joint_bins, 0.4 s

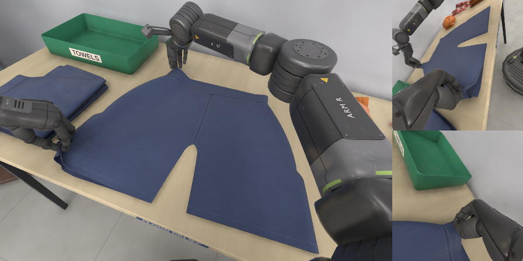R joints 102 30 -94 55 -111 59 -139, 745 -260 46, 0 0 -100, 99 -15 0, 0, tips 17 51 119, 20 57 125, 4 55 123, -12 52 122, -28 54 109. L joints 91 43 -74 94 109 -72 -43, 506 113 65, 0 0 -100, 2 100 0, 0, tips 17 -45 121, 22 -59 126, 4 -56 124, -12 -52 122, -28 -54 109. Torso joints 173. Base. Head -26 41. Camera 158 -37 448, 55 -33 -77, -43 -90 8

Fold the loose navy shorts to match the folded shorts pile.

139 136 130 140 129 141 132 0 128 128 128 128 127 128 128 128 128 128 127 128 128 128 128 151 123 130 134 139 117 146 0 128 127 128 128 129 128 128 128 128 128 128 128 128 128 128 127 128 128 128 128 128
